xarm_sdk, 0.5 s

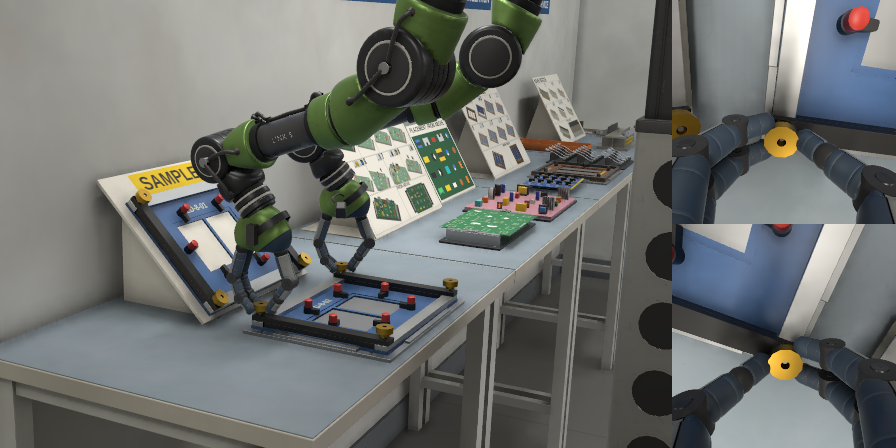R 461 -119 40, 1 -1 -100, 90 44 1, 16, tips 0 -18 145, 12 16 147, -12 15 146. L 461 159 39, 1 -1 -100, -100 -4 -1, 15, tips 0 17 144, 12 -16 146, -12 -15 146. Base. Camera -227 1308 468, 43 -88 -22, -89 -45 3
right.set_servo_cartesian([461.0, -119.3, 39.8, 179.5, 0.6, 116.3])
right.set_gripper_position(106)
right.move_thumb(0.0, -17.7, 145.0)
right.move_index(11.5, 15.9, 146.5)
right.move_middle(-11.5, 14.5, 145.9)
left.set_servo_cartesian([461.2, 159.4, 39.2, -179.3, -0.7, -87.5])
left.set_gripper_position(99)
left.move_thumb(0.0, 16.5, 144.5)
left.move_index(11.5, -15.6, 145.6)
left.move_middle(-11.5, -14.9, 146.3)
base.move(0.0, 0.0, 0.0)

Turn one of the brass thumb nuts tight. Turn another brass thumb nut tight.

right.set_servo_cartesian([462.7, -117.6, 40.2, 179.7, -0.1, 39.3])
right.set_gripper_position(6)
right.move_thumb(0.0, -3.0, 139.2)
right.move_index(11.5, 5.0, 142.5)
right.move_middle(-11.5, 5.0, 142.3)
left.set_servo_cartesian([463.3, 159.2, 40.4, -179.8, 0.3, -165.0])
left.set_gripper_position(0)
left.move_thumb(0.0, 2.2, 138.3)
left.move_index(11.5, -7.5, 142.8)
left.move_middle(-11.5, -5.2, 142.3)
base.move(0.2, 0.1, 0.0)
